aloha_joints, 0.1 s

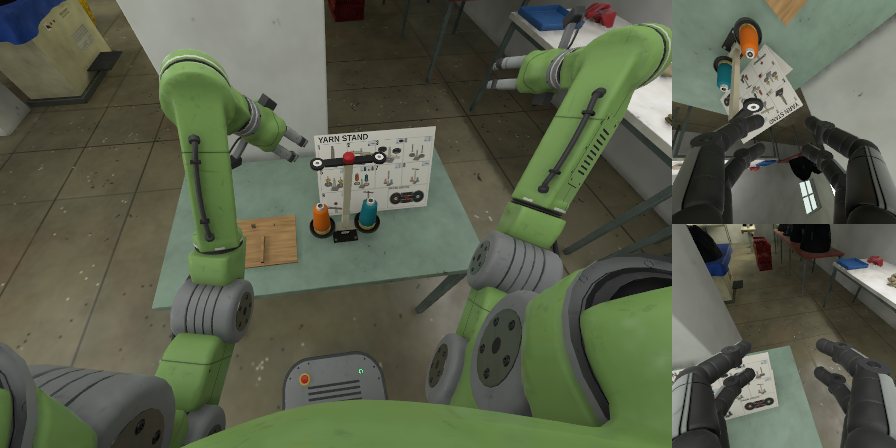R joints 34 -1 94 43 48 -96 104, 622 -470 530, 83 -18 -53, -21 -98 0, 71, tips 19 -43 146, 18 44 146, -18 44 147, -18 -44 147. L joints -12 -8 85 68 61 -135 -69, 569 45 460, 57 -31 -77, 68 70 22, 44, tips 18 30 146, 18 -30 147, -18 -30 147, -18 30 146. Torso joints 764. Base. Camera 102 -10 837, 53 -6 -85, -12 -99 0
[-0.213, -0.138, 1.490, 1.184, 1.064, -2.349, -1.212, 0.35, 0.018, 0.030, 0.146, 0.018, -0.030, 0.147, -0.018, -0.030, 0.147, -0.018, 0.030, 0.146, 0.600, -0.011, 1.639, 0.751, 0.841, -1.684, 1.810, 0.56, 0.019, -0.043, 0.146, 0.018, 0.044, 0.146, -0.018, 0.044, 0.147, -0.018, -0.044, 0.147, 0.764, 0.000, 0.000, 0.000]

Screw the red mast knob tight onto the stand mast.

[-0.113, -0.244, 1.448, 1.376, 1.079, -2.237, -1.331, 0.35, 0.018, 0.030, 0.146, 0.018, -0.031, 0.147, -0.018, -0.029, 0.147, -0.018, 0.030, 0.146, 0.598, -0.011, 1.638, 0.751, 0.838, -1.682, 1.810, 0.56, 0.019, -0.043, 0.146, 0.018, 0.044, 0.146, -0.018, 0.044, 0.147, -0.018, -0.044, 0.147, 0.765, 0.000, 0.000, 0.000]
